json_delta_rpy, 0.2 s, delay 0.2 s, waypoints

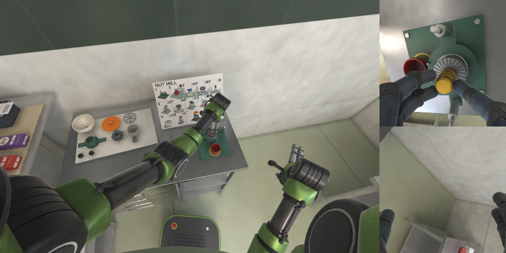R 387 -392 247, 69 -38 -62, 55 -30 78, 126, tips 0 -75 146, 12 74 147, -12 74 147. L 612 -96 126, -24 0 -97, 97 2 -24, 20, tips 0 22 145, 12 -17 147, -12 -12 145. Base. Camera 103 3 918, 54 4 -84, 7 -100 0

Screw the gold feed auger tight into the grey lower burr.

{"right": {"position": {"x": 1.2, "y": 0.3, "z": -0.2}, "rotation": {"roll": -0.1, "pitch": 0.0, "yaw": 0.0}, "thumb": {"thumb_x": 0.0, "thumb_y": 0.1, "thumb_z": 0.0}, "index": {"index_x": 0.0, "index_y": -0.1, "index_z": 0.0}, "middle": {"middle_x": 0.0, "middle_y": -0.1, "middle_z": 0.0}}, "left": {"position": {"x": 0.3, "y": 1.3, "z": -0.9}, "rotation": {"roll": -0.3, "pitch": -0.2, "yaw": 60.6}, "grip": 0.26, "thumb": {"thumb_x": 0.0, "thumb_y": 5.2, "thumb_z": 0.1}, "index": {"index_x": 0.0, "index_y": -5.5, "index_z": 0.0}, "middle": {"middle_x": 0.0, "middle_y": -9.0, "middle_z": 1.0}}, "base": {"forward": 0.3, "left": -0.2, "turn_left": 0.0}}
